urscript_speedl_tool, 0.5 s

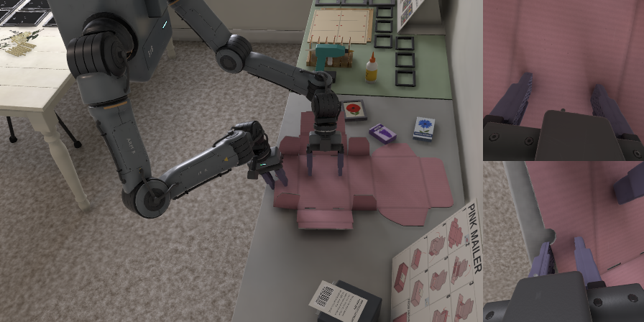R 2 1108 1067, 36 93 -4, 93 -36 -10, 30. L 147 1111 1104, -4 90 -42, -99 0 11, 81. Base. Camera 1131, -7 68 73, 99 10 0

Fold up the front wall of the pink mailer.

speedl(in_tool([-0.001, 0.092, -0.049, 0.23, -0.01, 0.00]), a=5) # right
rq_move(174) # right
speedl(in_tool([-0.001, -0.001, 0.000, 0.00, 0.00, 0.00]), a=5) # left
rq_move(33) # left
set_base([0.000, 0.000, 0.000])
